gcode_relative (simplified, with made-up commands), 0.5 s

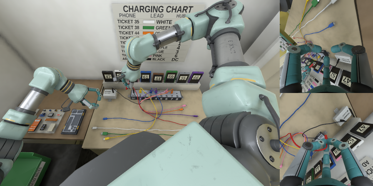R 475 -216 169, 27 11 -96, 92 -33 22, 0, tips 0 -7 147, 7 4 148, -8 4 147. L 493 -33 108, -32 -49 -81, 44 67 -59, 29, tips 0 22 132, 19 -11 133, -20 -11 133. Base. Head -33 50. Camera 92 -43 598, 54 -35 -77, -54 -84 0

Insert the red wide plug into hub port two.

T1 G91 G1 X-8.9 Y-79.9 Z-9.5 A-5.9 B7.5 C-26.8 S4.5
T2 G91 G1 X-29.4 Y47.0 Z-12.0 A16.2 B-10.4 C-0.9 S28.5
